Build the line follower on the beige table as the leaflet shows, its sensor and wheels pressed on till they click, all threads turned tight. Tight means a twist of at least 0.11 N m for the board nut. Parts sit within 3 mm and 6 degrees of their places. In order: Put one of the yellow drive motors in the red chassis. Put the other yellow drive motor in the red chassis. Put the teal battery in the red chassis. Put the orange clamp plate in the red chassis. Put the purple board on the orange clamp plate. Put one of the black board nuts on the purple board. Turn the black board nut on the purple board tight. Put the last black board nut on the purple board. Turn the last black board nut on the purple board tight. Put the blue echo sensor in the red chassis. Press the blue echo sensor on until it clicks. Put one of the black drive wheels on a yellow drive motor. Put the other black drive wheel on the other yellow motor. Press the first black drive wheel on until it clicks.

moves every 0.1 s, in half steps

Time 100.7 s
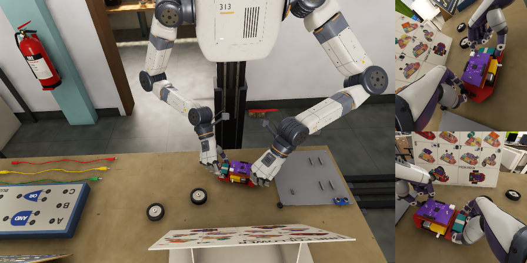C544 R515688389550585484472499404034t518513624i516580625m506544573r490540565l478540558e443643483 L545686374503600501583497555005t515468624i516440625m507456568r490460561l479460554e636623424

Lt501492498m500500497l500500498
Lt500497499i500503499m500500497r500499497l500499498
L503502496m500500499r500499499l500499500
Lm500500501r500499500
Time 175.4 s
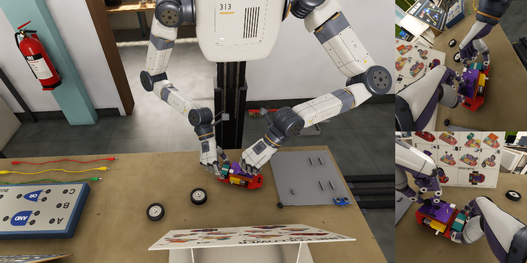C544 R515688388551584482472497404033t521514624i516581625m506544573r490540565l478540558e444643484 L538677380503600501593497537009t509469624i521435626m506455570r490459562l478460556e634620419

Lt510501500i492500500
Lt505494499i497507499
Lt501489498i500512498
Lt500488497i501512497
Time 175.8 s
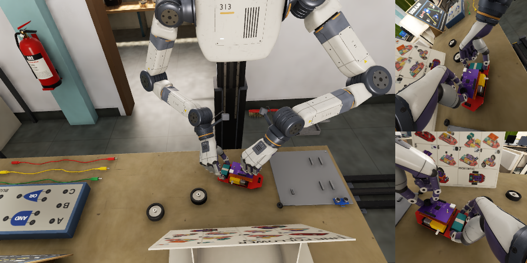C544 R515688388551584482472497404033t521514624i516581625m506544573r490540565l478540558e444643484 L538677380503600501593497537005t516466624i515439625m506455570r490459562l478460556e634620419

Lt498490497i502511497
Lt497490497
Lt497489497i503511497
Lt497489497i504511497
Lt497488497i505511497
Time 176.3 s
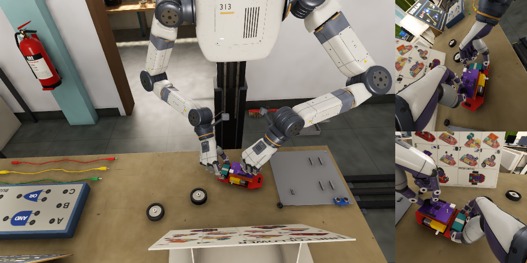C544 R515688388551584482472497404033t521514624i516581625m506544573r490540565l478540558e444643483 L538677380503600501593497537004t512466624i519439626m506455570r490459562l478460556e635620419

Lt497487498i504512497
Lt498486498
Li501511497
hold
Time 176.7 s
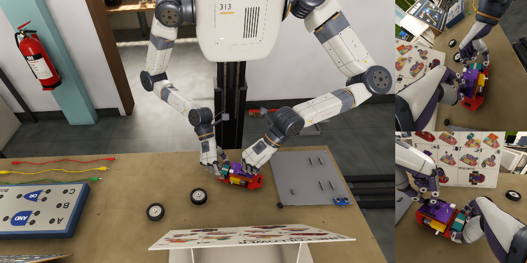C544 R515688388551584482471497404033t521515624i516581625m506544573r490540565l478540558e444643483 L538677380503600501593497537000t506463625i524443626m506455570r490459562l478460556e635620419

Lt496499499i504500500
Lt495501499i505497500
Lt496502500i503496500
Lt502505500i498494500
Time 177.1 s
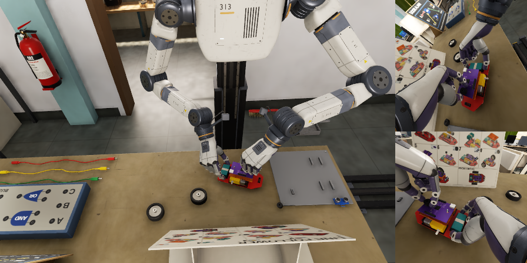C544 R515688388551584482472497404033t521514624i516581625m506544573r490540565l478540558e444643484 L538677380503600501593497537001t502464624i529441625m506455570r490459562l478460556e635620419

Lt509507500i491493500
Lt513506500i487494500
Lt511503500i490498500
Lt506497499i495504499
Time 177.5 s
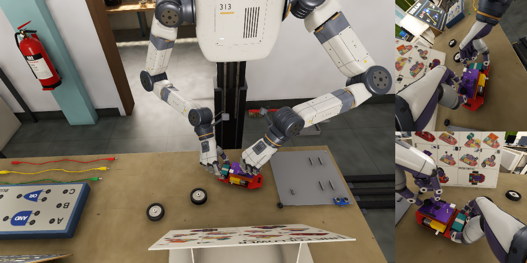C544 R515688388551584482472497404033t521514624i516581625m506544573r490540565l478540558e444643484 L538677380503600501593497537010t515470624i516434625m506455570r490459562l478460556e634620419

Lt503490498i500510498
Lt501487497i501513497
Lt499489498i502511498
Lt498490498
Lt498490497i503510497
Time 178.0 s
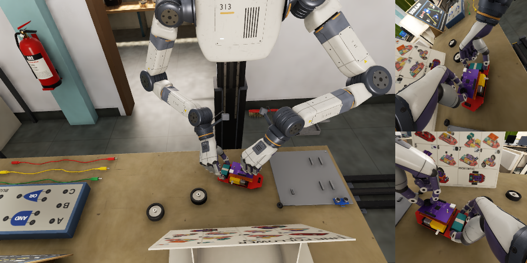C544 R515688388551584482472497404033t521514624i516581625m506544573r490540565l478540558e444643484 L538677380503600501593497537005t515466624i516439626m506455570r490459562l478460556e635620419

Lt497489497i503511497
Lt497488497i504511497
Lt497487497
Lt498486497i503512496
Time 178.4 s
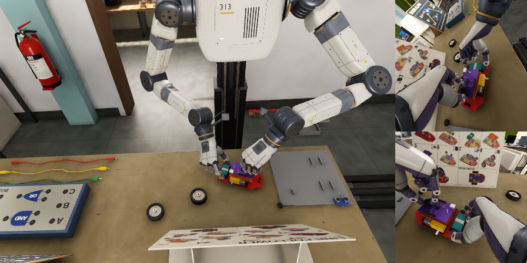C544 R515688388551584482472497404033t521514624i516581625m506544573r490540565l478540558e444643483 L538677380503600501593497537004t511466624i520440626m506455570r490459562l478460556e635620419

hold
Lt501487498i501511497
Lt496498500i503501500
Lt495500500i505498500
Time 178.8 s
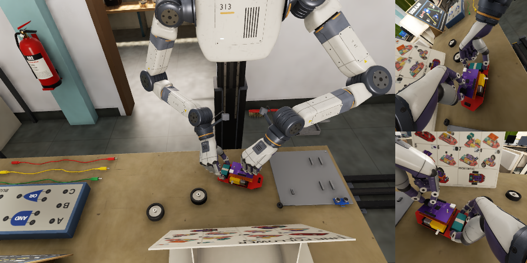C544 R515688388551584482471497404033t521515624i516581625m506544573r490540565l478540558e444643483 L538677380503600501593497537000t505463625i525443625m506455570r490459562l478460556e635620419

Lt495501499i504497500
Lt500504499i500495500
Lt507507500i494493500
Lt512507500i488493500
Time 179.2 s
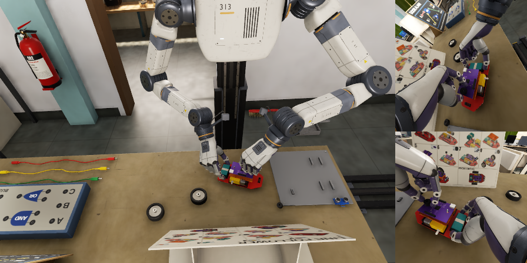C544 R515688388551584482472497404033t521514624i516581625m506544573r490540565l478540558e444643484 L538677380503600501593497537005t504466624i526438625m506455570r490459562l478460556e634620419

Lt513505500i488495500
Lt509499500i493501500
Lt504493499i498508499
Lt501488498i501513498
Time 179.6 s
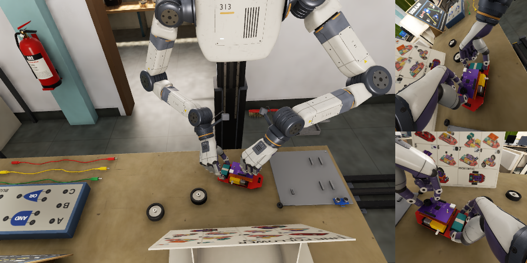C544 R515688388551584482472497404033t521514624i516581625m506544573r490540565l478540558e444643484 L538677380503600501593497537008t516468624i515436625m506455570r490459562l478460556e634620419

Lt498489497i502512497
hold
Lt497490497i502510497
Li503510497
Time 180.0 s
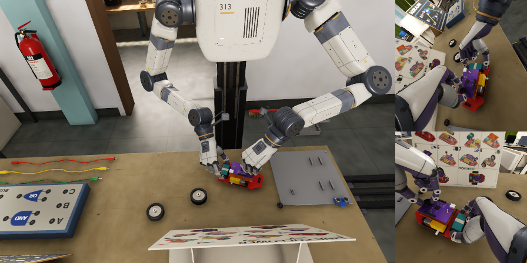C544 R515688388551584482472497404033t521514624i516581625m506544573r490540565l478540558e444643483 L538677380503600501593497537004t515466624i516439625m506455570r490459562l478460556e634620419

Lt497488497i504511497
Lt497488498i504511497
Lt497487498i503512497
Lt499486498i502512497
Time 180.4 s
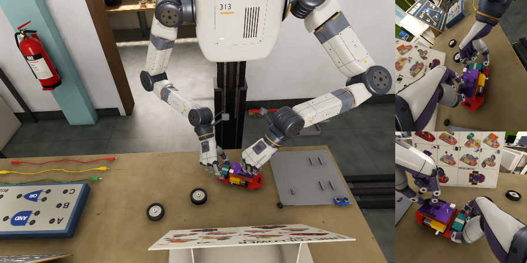C544 R515688388551584482471497404033t521514624i516581625m506544573r490540565l478540558e444643483 L538677380503600501593497537002t509465624i522441625m506455570r490459562l478460556e635620419

Lt500486497
Lt497497499i503501500
Lt496499499i504499500
Lt495501500i505497500
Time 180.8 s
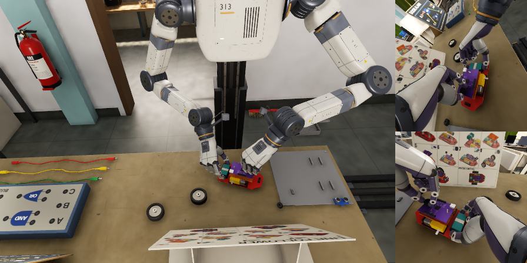C544 R515688388551584482471497404033t521514624i516581625m506544573r490540565l478540558e444643483 L538677380503600501593497537000t504464624i526442626m506455570r490459562l478460556e635620419

Lt497502500i502496500
Lt503505500i496494500
Lt511507500i490493500
Lt514506500i487495500
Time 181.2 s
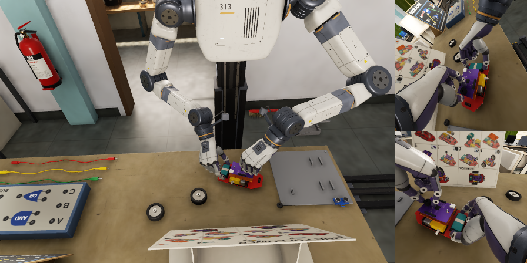C544 R515688388551584482472497404033t521514624i516581625m506544573r490540565l478540558e444643484 L538677380503600501593497537007t506467624i524436626m506455570r490459562l478460556e634620419

Lt511502500i491499500
Lt505495499i496505499
Lt502489498i501511498
Lt501487497i502513497
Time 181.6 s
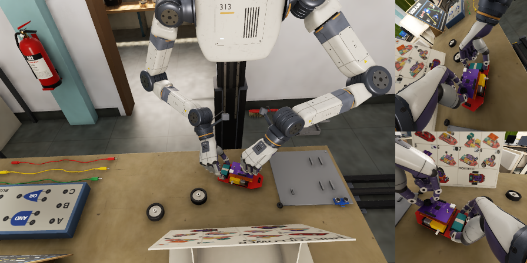C544 R515688388551584482472497404033t521514624i516581625m506544573r490540565l478540558e444643484 L538677380503600501593497537006t516467624i516438625m506455570r490459562l478460556e634620419

Lt498490497
hold
Lt497490497i502510497
Lt497489497i503511497
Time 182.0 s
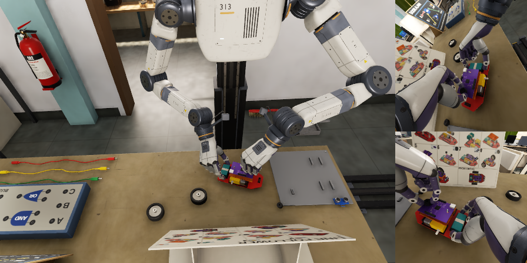C544 R515688388551584482472497404033t521514624i516581625m506544573r490540565l478540558e444643484 L538677380503600501593497537004t514466624i516439625m506455570r490459562l478460556e635620419

Lt496488497i504511497
Lt497487498i504512497
Lt498486498i504512497
Li502512497
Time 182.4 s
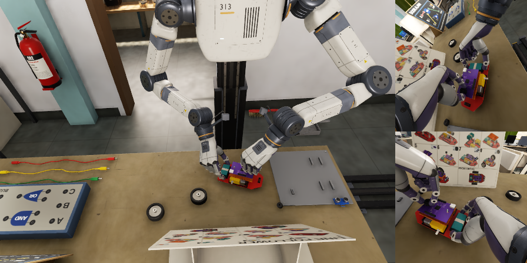C544 R515688388551584482471497404033t521515624i516581625m506544573r490540565l478540558e444643483 L538677380503600501593497537000t507464625i523442625m506455570r490459562l478460556e635620419

Lt501487497
Lt496498499i503500500
Lt495501500i505497500
Lt496502500i504496500
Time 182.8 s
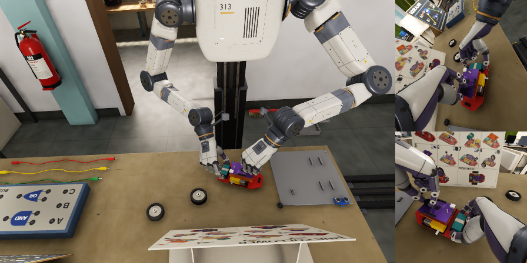C544 R515688388551584482471497404033t521514624i516581625m506544573r490540565l478540558e444643483 L538677380503600501593497537000t502464624i528442625m506455570r490459562l478460556e635620419

Lt501504500i499494500
Lt508506500i492493500
Lt513507500i487494500
Lt512504499i489497500
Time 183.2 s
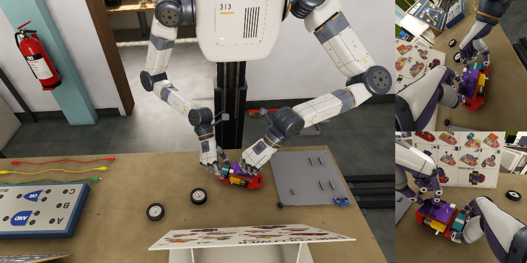C544 R515688388551584482472497404033t521514624i516581625m506544573r490540565l478540558e444643484 L538677380503600501593497537010t511470625i519434625m506455570r490459562l478460556e634620419

Lt507498499i494503500
Lt503491498i499509498
Lt501488498i501513498
Lt499489498i502511498
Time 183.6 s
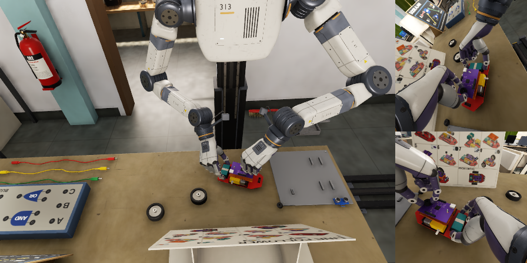C544 R515688388551584482472497404033t521514624i516581625m506544573r490540565l478540558e444643484 L538677380503600501593497537005t516467624i515438626m506455570r490459562l478460556e634620419

Lt498490497i502510497
Lt498490497i503510496
Lt497489497i503511496
Lt497488497i504511497
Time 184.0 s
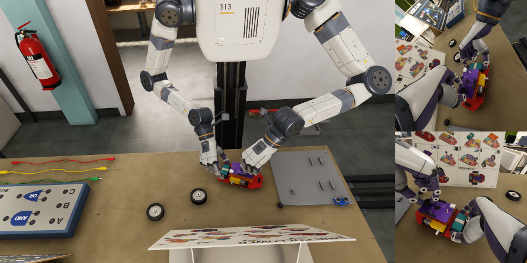C544 R515688388551584482472497404033t521514624i516581625m506544573r490540565l478540558e444643483 L538677380503600501593497537004t513466624i518439625m506455570r490459562l478460556e635620419

Lt497487497i504511497
Li503512497
Lt499486498i502512497
hold
